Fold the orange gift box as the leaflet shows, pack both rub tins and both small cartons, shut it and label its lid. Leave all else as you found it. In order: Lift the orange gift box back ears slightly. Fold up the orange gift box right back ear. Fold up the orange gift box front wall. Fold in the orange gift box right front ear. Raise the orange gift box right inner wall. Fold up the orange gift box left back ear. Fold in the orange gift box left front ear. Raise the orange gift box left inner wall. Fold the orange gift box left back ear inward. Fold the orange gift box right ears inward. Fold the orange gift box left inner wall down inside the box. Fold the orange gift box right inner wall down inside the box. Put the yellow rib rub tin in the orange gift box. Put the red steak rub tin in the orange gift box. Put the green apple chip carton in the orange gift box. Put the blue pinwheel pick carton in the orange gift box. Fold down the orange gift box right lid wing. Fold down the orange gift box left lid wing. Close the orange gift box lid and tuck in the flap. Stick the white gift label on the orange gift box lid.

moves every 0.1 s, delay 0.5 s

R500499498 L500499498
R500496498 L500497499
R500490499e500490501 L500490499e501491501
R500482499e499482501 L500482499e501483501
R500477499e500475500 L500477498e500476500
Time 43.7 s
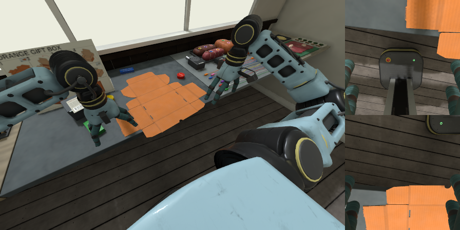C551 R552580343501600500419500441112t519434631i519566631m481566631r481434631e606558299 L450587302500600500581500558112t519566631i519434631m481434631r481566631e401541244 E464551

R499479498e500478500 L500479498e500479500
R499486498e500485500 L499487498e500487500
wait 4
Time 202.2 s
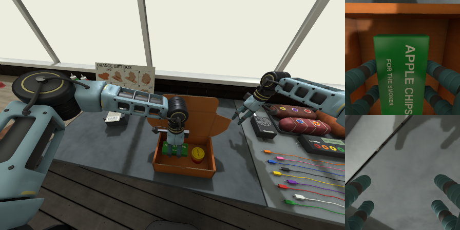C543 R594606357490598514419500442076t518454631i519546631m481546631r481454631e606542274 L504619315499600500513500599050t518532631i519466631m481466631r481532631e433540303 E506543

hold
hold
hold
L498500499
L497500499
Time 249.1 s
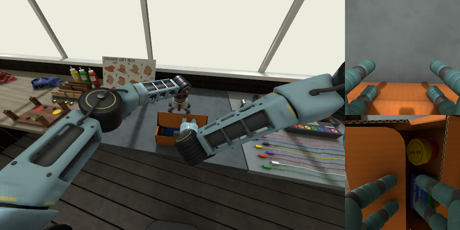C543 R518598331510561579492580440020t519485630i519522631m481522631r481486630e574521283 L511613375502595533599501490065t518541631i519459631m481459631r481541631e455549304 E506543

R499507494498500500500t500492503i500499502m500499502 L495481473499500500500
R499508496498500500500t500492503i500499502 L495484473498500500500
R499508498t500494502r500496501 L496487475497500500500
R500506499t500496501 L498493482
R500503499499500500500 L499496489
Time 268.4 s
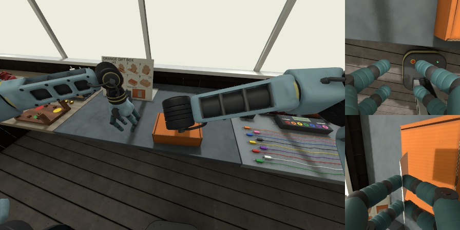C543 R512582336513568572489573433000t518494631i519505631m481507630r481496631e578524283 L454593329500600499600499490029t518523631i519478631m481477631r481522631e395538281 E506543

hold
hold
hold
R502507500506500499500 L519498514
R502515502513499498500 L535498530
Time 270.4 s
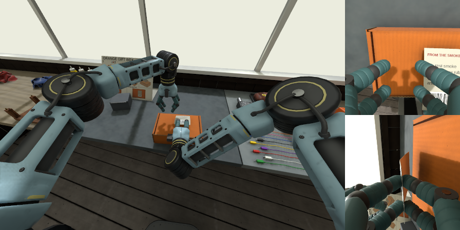C543 R512601339512524596497597477000t518494631i519505631m481507630r481496631e561537291 L499593360500600499600500490029t518523631i519478631m481477631r481522631e448540303 E506543

R500504502479500503500 L514518494
R500503503479500503500 L509518495
R500502503479500503500e517493496 L505518496
R500501503485499502500 L501518497
L499518497
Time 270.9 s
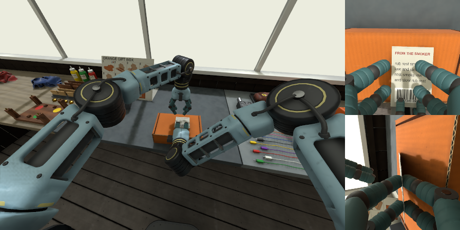C543 R512606339512538592496592462000t518494631i519505631m481507630r481496631e564538291 L511597358500600500600500490029t518523631i519478631m481477631r481522631e458543302 E506543

L499518497
R499499499 L499518497
L499516497
L499513497
L499510498
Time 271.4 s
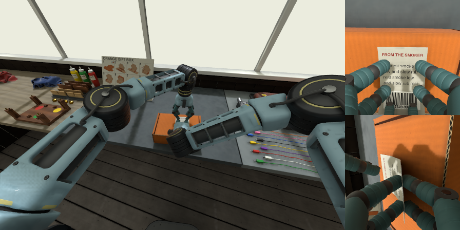C543 R513608341510561578493579439000t518494631i519505631m481507630r481496631e571535289 L514605357500600500600500490029t518523631i519478631m481477631r481522631e461547302 E506543

L499508498
hold
Lt501501500r500502500
hold
hold
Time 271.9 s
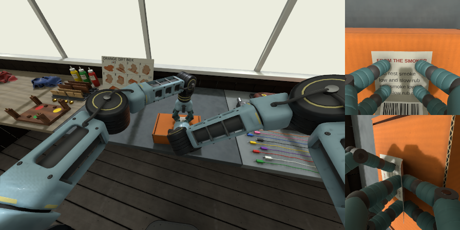C543 R513609341510562577493578438000t518494631i519505631m481507630r481496631e572535289 L514611357500600500600500490029t518523631i519478631m481477631r481522631e460550302 E506543

L499507499r500502501
hold
R500500500 Li500499501
hold
Lr500503502
Lm500499501
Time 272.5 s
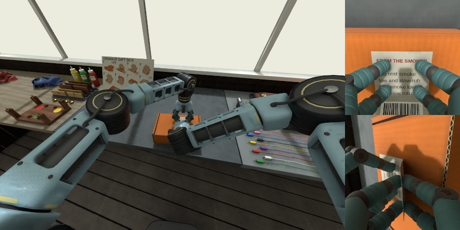C543 R513609341510562577493578438000t518494631i519505631m481507630r481496631e572535290 L514612357500600500599500490029t519523631i519478631m481477631r481522630e460550303 E506543

R500500500 Li500498501
Lt500500501
hold
Rt500509495i500483491m500487493r500514492
Ri500484491
R500500500r500513493 Li500498501r500504501
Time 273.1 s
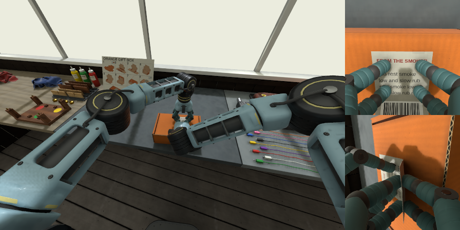C543 R513609342510562578493578438000t518494631i519505631m481507630r481496631e572536290 L514612357500600500599500490029t519523631i519478631m481477631r481522631e460550303 E506543

Ri500485491m500488494
Rm500489494 Li500497501
Rt500508495
Rt500504497i500492495m500494496r500506496
Rt500498500i500501500m500501500r500498500 Lr500505501
Rt500495500i500505500m500505500r500495500
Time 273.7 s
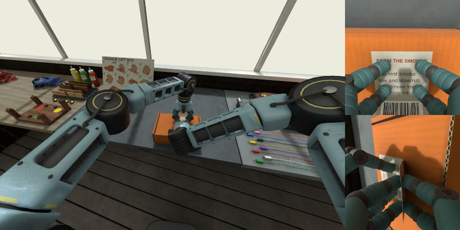C543 R513609342510562578493578438000t518494630i519505631m481507630r481495631e572536290 L514612357500600501599500490029t519523631i519478631m481477631r481522631e460550303 E506543

Rt500493500i500507500m500506500r500493500 Lt499501501r500505500
Rt500491500i500511500m500509500r500489500
Rt500487501i500518500m500513501r500484501 Li500497501
Ri500516499r500488500 Li500497501r500499500
Ri500513499 Lr500497500
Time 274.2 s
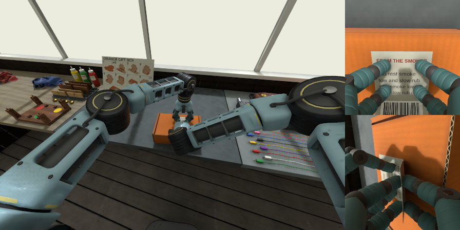C543 R513609342510562578493578438000t518492630i519507631m481508630r481494631e572536290 L514612357500600501599500490029t519523631i519478631m481477631r481523631e460550303 E506543

Li500497501
Rm500504501r500499500
Ri500510501 Lt500502501
Lr500499500
Rt500501500r500501500
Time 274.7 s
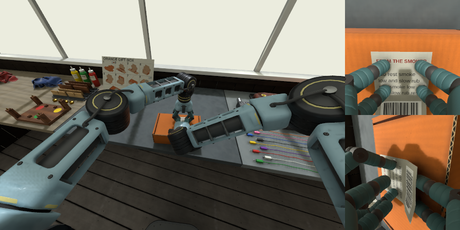C543 R513609342510562578493579439027t518478631i519521630m481520630r481478631e572536290 L515612357500600501600500490029t518522631i519477631m481477631r481526631e460550303 E506543

Ri500509502m500504501
Lm500500499
Ri500509503m500505502 Lt500503500
R499501498
R498499496
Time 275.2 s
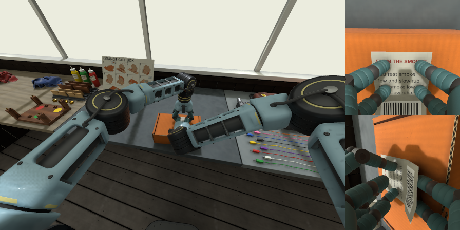C543 R513609342510562578493579439030t518476631i519522629m481521630r481476631e572536290 L515612358500600501600500490029t518522631i519477631m481477631r481524631e460550303 E506543

R498497494i500510502m500505501 Lm500500501
R497496492m500505501 Lt501502501r500498499
R497496491500501500500
R497496493i500507501m500501500 Li500497502
R498497495i500504500m500498499 Lr500500501
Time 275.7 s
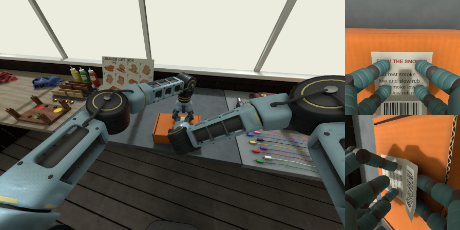C543 R513608342510562578493579439029t518477631i519523631m481522631r481477631e572535290 L514612358500600501600500490029t518523631i519477631m481477630r481524631e460550303 E506543

R498497495i500501500m500497499 L499507499499500500500r500501501
R499498496i500496499
Ri500493499
R500500499 Li500496502m500499500
Ri500496499
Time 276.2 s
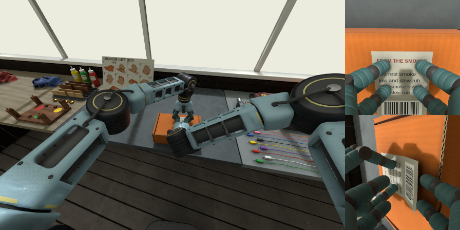C543 R512607339510562578493579439037t518477631i519530632m481525632r481477631e571534290 L514612358500600501599500490029t519523631i519478631m481478631r481522631e461550303 E506543

hold
Lt500502502
Ri500499500
hold
R499500501 Lt499502501i500496501
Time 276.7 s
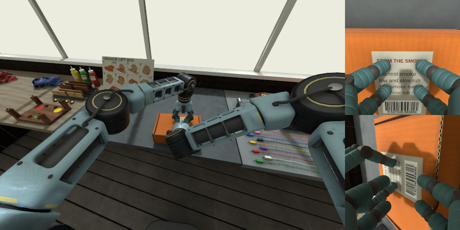C543 R512606338511562578492579439030t518477631i519524631m481524631r481477631e571534290 L514612358500600501599500490029t519523631i519478631m481477631r481523631e460550303 E506543

R498501502
hold
hold
Lt500503500
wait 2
R500494495496500501500 L498503499
R501488489491500502500 L497498498498501501500
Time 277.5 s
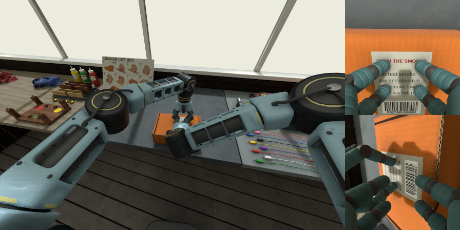C543 R511606338511562578492579439029t518477631i519523631m481524631r481477631e571534290 L515612358501600502600499490030t518522632i519477631m481477631r481523631e460550303 E506543

R506480483485500502500 L497495494
R515475478481499503500 L497492489
R532474477479499503500 L497495484t500499500
R549476478478499503500e560488470 L497500482i500502499
R561479481478499502500e566493463 L498508486t500498500i500503499
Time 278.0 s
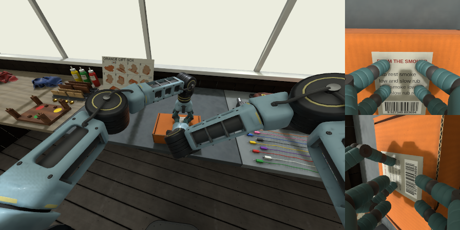C543 R511606337510563577492577437029t518477631i519523631m481523631r481477631e572533289 L514612357500600501599500490030t518523631i519477631m481477631r481523631e460550303 E506543

R567481484478499502500e563499459 L500513492
R568482484477499502500 L500511497
R566483485478499502500
R557486487480499502500 L499503499i500502500
R545489491485499502500 L499498498
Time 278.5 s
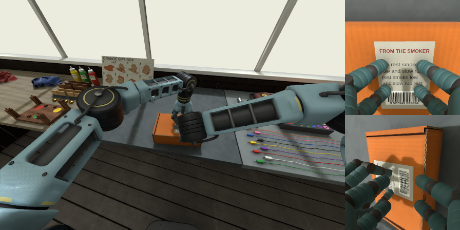C543 R522597328507582557490558419029t518477631i519523631m481523631r481477631e592528279 L513610353500600500599500489033t518524632i519475632m481477631r481523631e454548304 E506543

R528494494490500501500 L498494492i500503500
L497492485
L496494479i500501500
L495500478
R499499498500500499500 L497508484i500499500
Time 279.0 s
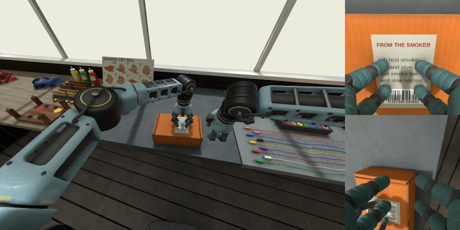C543 R546591323503594534490534406029t518477631i519523631m481523631r481477631e609531266 L513612352500600501599500489031t519523631i519475631m481477631r481523631e454548305 E506543

L498513491
L499512497
hold
Lt500501500
hold
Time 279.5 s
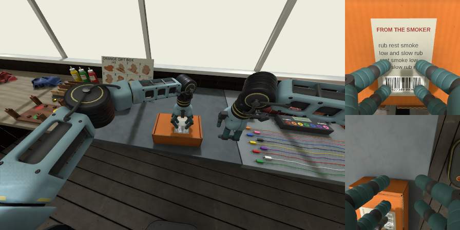C543 R553589321502597525490525404029t518477631i519523631m481523631r481477631e613532262 L512610346499600500599501489029t518523632i519478631m481477631r481523631e448546304 E506543

hold
hold
Lr500499500
Li500500501
R499499501 Lt500501501
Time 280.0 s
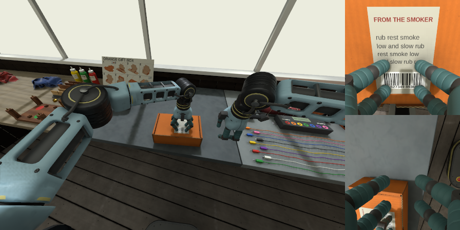C543 R553590321502597525490526404029t518477631i519523631m481523631r481477631e613532262 L512612345500600501599500489029t519522631i519477631m481477631r481523631e448547305 E506543

hold
Lr500499499
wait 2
L498494499t500515501i500486501m500488500r500512500
L496481499t500527500i500474500m500480500r500521501
L484471496499500501500t500530499i500471499
L470466491t500512499i500487499
L454469486t500498500i500499500
L443473485i500504500
L437476485t500495500
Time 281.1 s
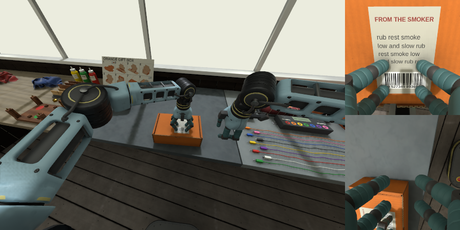C543 R553589321502597525490525404029t518477631i519523631m481523631r481477631e613532262 L512611345500600500599500489053t519536632i519467632m481468632r481532631e447546304 E506543

L435477485499499500500t500498500m500499500
R499500499 L436478484e443490479
L438478484e447491476
L446481485
L457484488498500501500
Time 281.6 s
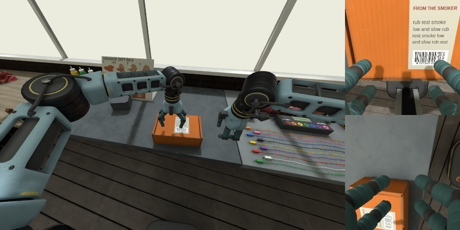C543 R553589321502597525490526404029t518477631i519523631m481523631r481477631e613532262 L495599341499600501599501489073t519544631i519456631m481457631r481543632e429539302 E506543

L473491492
hold
hold
L499499499
hold
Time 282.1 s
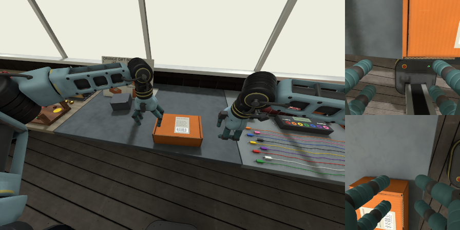C543 R553589321502597525490525404029t518477631i519523631m481523631r481477631e613532262 L472591335500600500600500490071t519544631i519456631m481457631r481543632e408536293 E506543

hold
hold
hold
L499500499
hold
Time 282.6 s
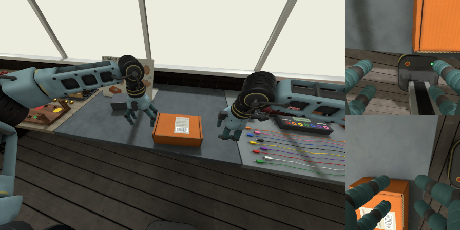C543 R553589321502597525490525404029t518477631i519523631m481523631r481477631e613532262 L469589334499600499599501490071t519544631i519456631m481457631r481543632e406535291 E506543

hold
L499500499
hold
hold
hold
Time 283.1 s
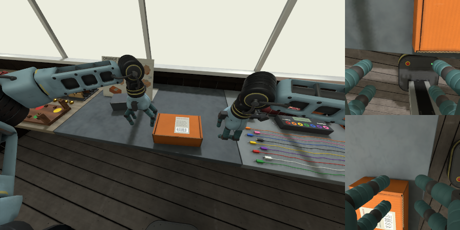C543 R553589321502597525490525404029t518477631i519523631m481523631r481477631e613532262 L469589334499600499599501490071t519544631i519456631m481457631r481543632e406535291 E506543

hold
hold
hold
hold
hold
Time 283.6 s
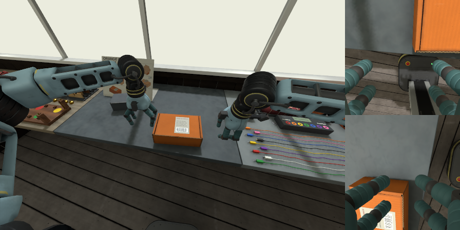C543 R553589321502597525490525404029t518477631i519523631m481523631r481477631e613532262 L469589334499600499599501490071t519544631i519456631m481457631r481543632e406536291 E506543

done
